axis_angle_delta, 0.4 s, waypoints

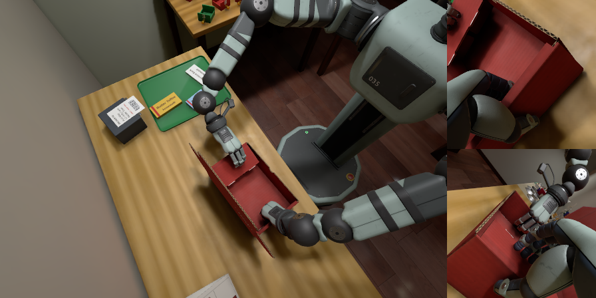R 558 -128 71, 0 33 -94, 1 94 33, 42, tips 12 11 105, 18 65 106, 3 65 105, -10 66 102. L 574 96 25, 4 25 -97, -3 97 25, 4, tips 13 -31 103, 19 -47 103, 4 -48 102, -10 -47 101. Base. Camera 731 77 759, -20 -33 -92, -82 57 -3

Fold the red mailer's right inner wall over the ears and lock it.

right position: 0.1 0.0 -2.4; rotation: -1.00 0.03 0.00 14.3; gripper: 3.8; thumb: 0.1 0.6 -0.1; index: -0.1 -0.1 -0.1; middle: 0.0 -0.1 0.0; ring: 0.0 -0.4 0.0
left position: -0.1 0.5 -1.1; rotation: 0.81 0.47 0.34 1.2; gripper: 0.0; thumb: 0.5 -3.4 -2.1; index: -0.2 1.6 -0.7; middle: 0.0 0.7 -0.3; ring: 0.0 0.3 -0.1
